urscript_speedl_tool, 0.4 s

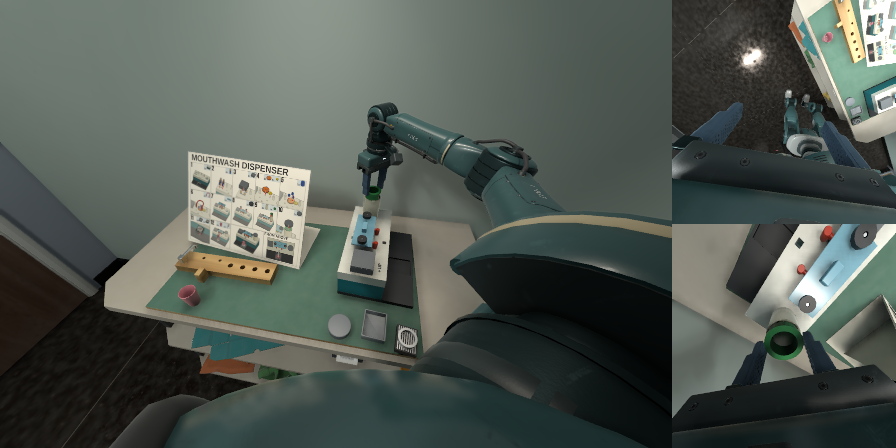R 117 386 599, 0 100 0, -80 0 -60, 52. L -436 -2 54, 0 100 0, 82 0 57, 110. Base. Head -35 42. Camera 618, 0 67 74, 100 0 0

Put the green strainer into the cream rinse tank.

speedl(in_tool([0.000, 0.000, 0.045, 0.00, 0.00, 0.00]), a=5) # right
rq_move(141) # right
speedl(in_tool([0.000, 0.000, 0.000, 0.00, 0.00, 0.00]), a=5) # left
rq_move(0) # left
set_base([0.000, 0.000, 0.000])
set_head([0.00, 0.00])
